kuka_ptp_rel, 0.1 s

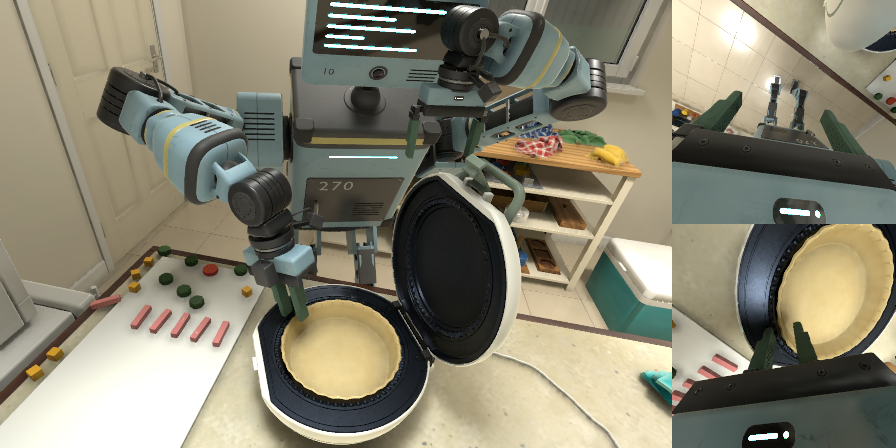R joints -26 139 54 104 -66 57 -86, 541 -189 100, 19 23 -95, 65 70 30, 27. L joints 157 29 -82 105 132 -105 84, 352 100 311, 0 0 -100, 0 -100 0, 110. Torso joints 394. Base. Camera 990 -218 571, -82 16 -55, 15 99 7

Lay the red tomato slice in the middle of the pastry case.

R: PTP_REL {A1 1.42, A2 -1.45, A3 0.31, A4 1.18, A5 0.36, A6 2.07, A7 -0.28}
L: PTP_REL {A1 0.09, A2 -0.14, A3 0.02, A4 -0.17, A5 0.03, A6 -0.07, A7 0.01}
